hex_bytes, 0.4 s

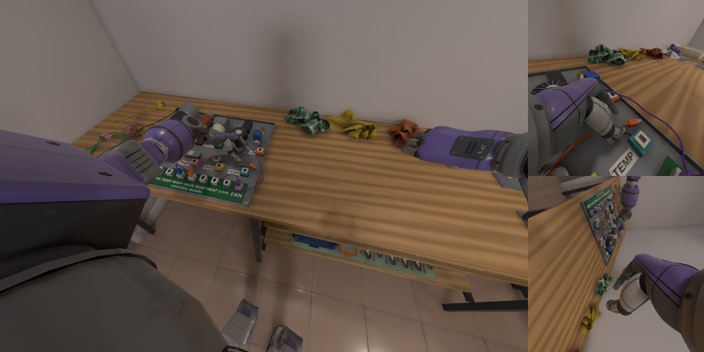R 352 284 289, 30 66 69, -92 1 39, 13, tips 15 27 124, 15 67 125, 6 44 74, -10 40 66. L -85 522 507, 54 73 -43, -62 0 -78, 13, tips 15 -27 125, 15 -67 125, 6 -44 74, -10 -41 66. Base. Head 28 52. Camera 1406, 0 79 61, 100 0 0

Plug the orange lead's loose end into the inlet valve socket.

800800800800800800DCC8008008008008008008008008008008008008587CF9CE7957E187FDC6800800800800800800800800800800800800800800800800800
